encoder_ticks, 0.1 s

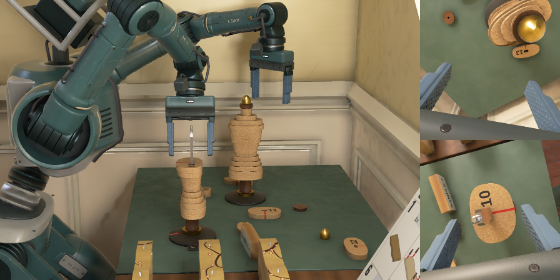R joints 147 14 -126 117 131 -83 163, 328 -131 205, -1 -42 -91, -100 2 0, 75. L joints 117 21 -100 65 -67 101 -92, 539 131 271, 0 0 -100, -70 72 0, 92. Torso joints 271. Base. Camera 318 -1600 644, 4 96 -27, 100 -4 0
3719,2209,611,3381,3542,1107,3908,75,3376,2288,913,2792,1281,3192,1006,92,271,0,0,2048

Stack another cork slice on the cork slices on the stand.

3691,2192,668,3311,3513,1089,3784,75,3376,2287,913,2790,1281,3193,1005,92,271,0,0,2048
